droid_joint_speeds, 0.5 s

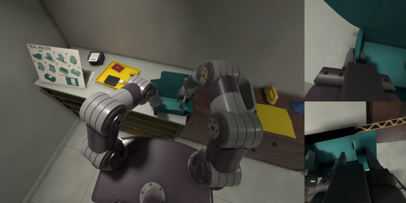R joints -9 30 41 82 -12 20 23, 480 -140 944, 14 -5 -99, -5 -100 4, 62. L joints -24 28 73 59 49 -20 -31, 502 54 880, 57 3 -82, -3 -100 -5, 15. Torso joints 810. Base. Head 9 59. Camera 6 9 1671, 51 8 -86, 15 -99 0

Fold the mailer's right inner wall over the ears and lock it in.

[0.72, -0.45, 0.22, 0.09, 1.72, 0.22, -2.31, 0.87, 0.00, 0.00, 0.00, 0.00, 0.00, 0.00, 0.00, 0.91, 0.000, 0.000, 0.000, 0.000, 0.00, 0.00]
